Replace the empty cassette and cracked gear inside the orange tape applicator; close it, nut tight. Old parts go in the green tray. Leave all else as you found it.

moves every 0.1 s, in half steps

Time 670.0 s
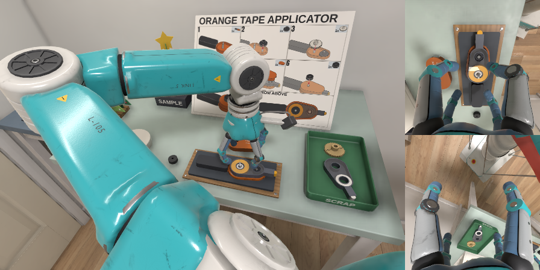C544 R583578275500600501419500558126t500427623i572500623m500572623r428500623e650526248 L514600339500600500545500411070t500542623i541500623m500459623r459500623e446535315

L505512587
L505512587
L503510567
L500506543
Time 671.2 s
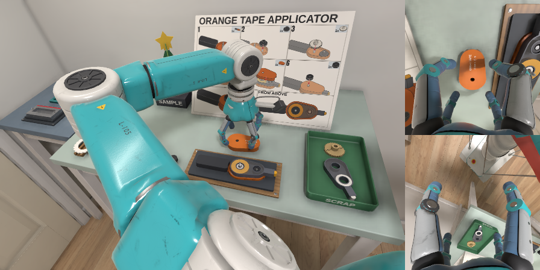C544 R583578275500600500419500558126t500427623i572500623m500572623r428500623e650526248 L516607359500600500545499411078t500546623i545500623m500455623r455500623e453547322

L500526500
L500520498
hold
L500500498
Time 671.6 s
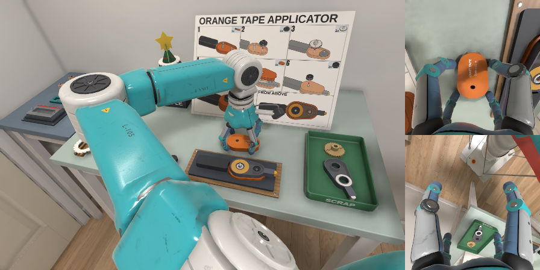C544 R583578275500600500419500558126t500427623i572500623m500572623r428500623e650526248 L516612359500600500545499411078t500546623i545500623m500455623r455500623e453549323

hold
Lt500491500i491500500m500509500r509500500
Lt500497500i496500500m500504500r504500500
Lt500494499i490500499m500510499r510500499
Lt500499500i499500500m500501500r501500500
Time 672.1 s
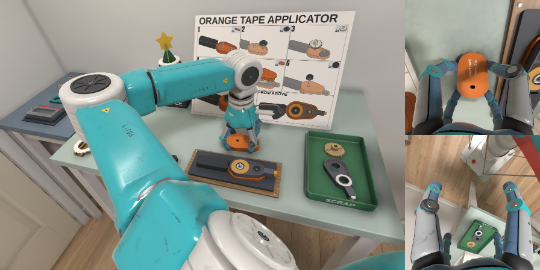C544 R583578275500600500419500558126t500427623i572500623m500572623r428500623e650526248 L516612359500600500545499411068t500541623i540500623m500460623r459500623e453549323

Lt500495499i493500499m500507499r507500499
Lt500490499i487500498m500513498r513500498
Lt500487498i482500496m500518496r518500496
hold
L498490498
L498476498
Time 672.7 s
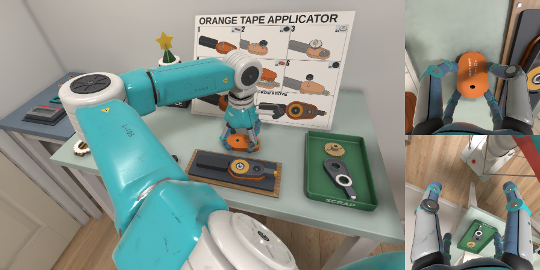C544 R583578275500600500419500558126t500427623i572500623m500572623r428500623e650526248 L516612359501600500545499411064t500539623i539500623m500461623r461500623e453549323

L499458494
L501444485
L499450465
L498468437
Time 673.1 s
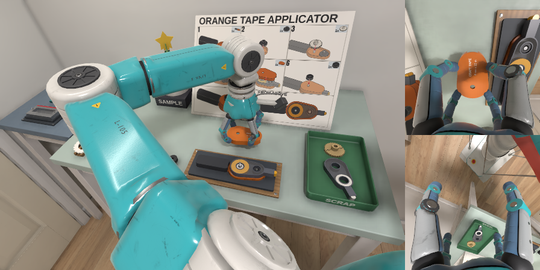C544 R583578275500600500419500558126t500427623i572500623m500572623r428500623e650526248 L516603357501600500545500411064t500539623i539500623m500461623r461500623e452544321

L495484415
L496492407500500500500
L496496419
L497498444
